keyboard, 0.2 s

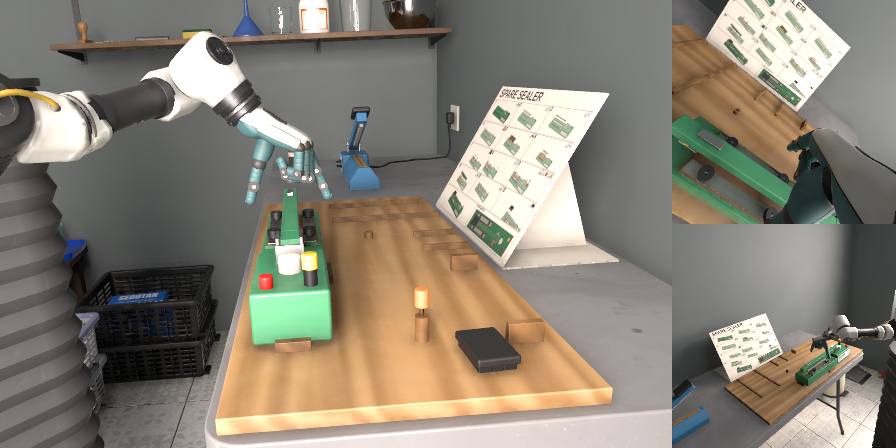R -80 179 822, 0 100 2, 100 0 9, 72, tips 15 -12 123, 15 106 124, 6 44 75, -10 40 66, -21 39 59. Base. Camera 315, -1 27 96, 100 5 0

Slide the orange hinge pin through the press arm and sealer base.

> d6 r14 s11 k2 e1 x21 thumb 0 16 2 index 0 -11 2
